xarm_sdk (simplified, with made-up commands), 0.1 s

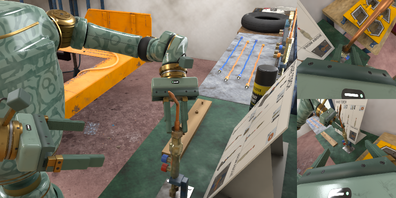R 428 -115 286, 54 75 -37, 81 -58 0, 110. L 538 77 231, 34 -62 -71, -87 -48 1, 26. Base. Camera 719 -432 602, -39 78 -48, 90 44 -1
right.set_servo_cartesian([428.2, -115.1, 286.1, 179.9, -68.2, 54.4])
right.set_gripper_position(850)
left.set_servo_cartesian([538.3, 76.6, 231.1, 179.4, -44.7, -60.6])
left.set_gripper_position(201)
base.move(0.0, 0.0, 0.0)

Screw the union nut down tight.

right.set_servo_cartesian([428.0, -115.7, 286.2, 179.9, -68.3, 54.4])
left.set_servo_cartesian([539.0, 74.7, 230.6, 179.2, -45.0, -60.5])
left.set_gripper_position(175)
base.move(-0.2, 0.1, 0.0)
